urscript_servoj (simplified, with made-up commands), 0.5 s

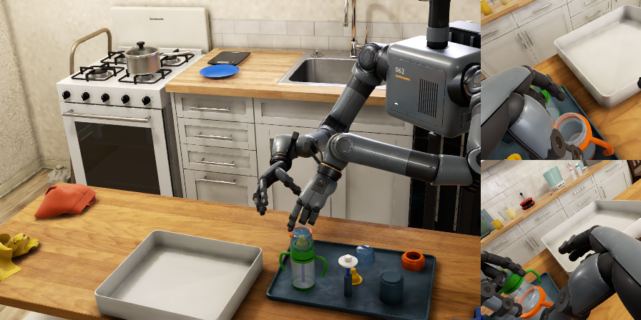R joints 18 22 -27 105 33 -38 70, 637 -7 156, 16 89 -42, 98 -17 0, 96, tips 17 -12 122, 29 104 124, 6 105 125, -18 105 121. L joints 49 43 -37 92 -145 79 -103, 652 98 143, 11 -29 -95, -88 -48 4, 47, tips 17 -3 123, 27 -90 125, 6 -44 75, -13 -40 67. Torso joints 690. Base. Camera 1520 1248 1021, -47 -77 -43, -84 54 -7
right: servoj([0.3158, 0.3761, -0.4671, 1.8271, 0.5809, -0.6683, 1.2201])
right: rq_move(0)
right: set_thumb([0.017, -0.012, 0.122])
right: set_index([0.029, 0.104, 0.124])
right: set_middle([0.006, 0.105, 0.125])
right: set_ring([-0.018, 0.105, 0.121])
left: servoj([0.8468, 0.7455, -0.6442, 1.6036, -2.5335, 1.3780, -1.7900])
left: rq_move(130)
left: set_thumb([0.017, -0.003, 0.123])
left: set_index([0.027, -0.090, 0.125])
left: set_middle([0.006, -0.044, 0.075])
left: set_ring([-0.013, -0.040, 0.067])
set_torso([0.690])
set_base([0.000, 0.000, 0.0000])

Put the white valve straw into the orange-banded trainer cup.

right: servoj([0.3291, 0.2289, -0.5406, 1.5964, 0.4898, -0.5131, 1.1702])
right: rq_move(51)
right: set_thumb([0.017, 0.001, 0.125])
right: set_index([0.028, 0.092, 0.125])
right: set_middle([0.006, 0.093, 0.125])
right: set_ring([-0.017, 0.094, 0.121])
left: servoj([0.8818, 0.8238, -0.5264, 1.7172, -2.5164, 1.5755, -1.5953])
left: rq_move(205)
left: set_thumb([0.017, -0.022, 0.123])
left: set_index([0.026, -0.072, 0.125])
set_base([0.000, 0.000, 0.0004])
